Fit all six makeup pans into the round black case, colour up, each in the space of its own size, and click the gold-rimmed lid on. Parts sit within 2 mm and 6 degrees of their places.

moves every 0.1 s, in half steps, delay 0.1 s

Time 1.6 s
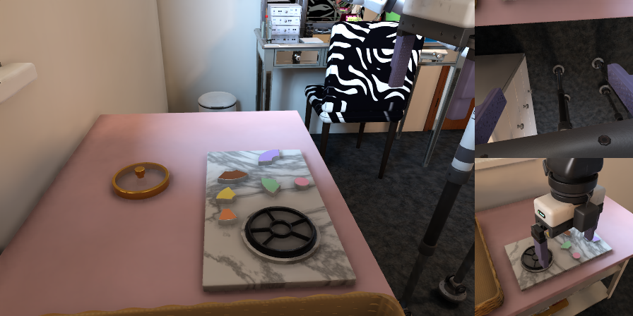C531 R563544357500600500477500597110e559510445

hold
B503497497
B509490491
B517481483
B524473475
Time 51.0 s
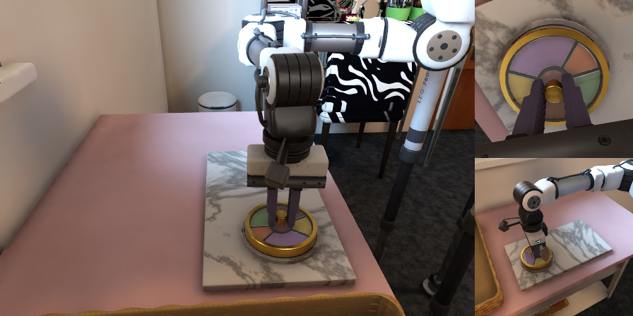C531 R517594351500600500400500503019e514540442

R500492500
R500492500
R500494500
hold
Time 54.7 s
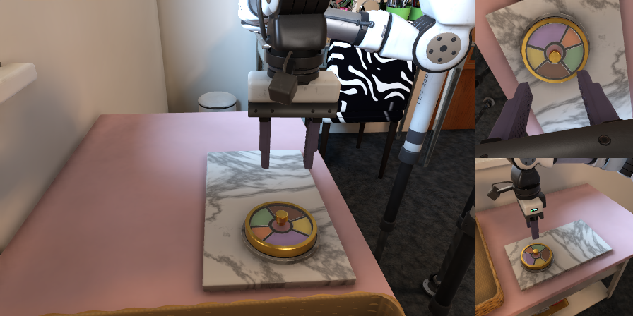C531 R517567351500600500400500504050e515526440

done
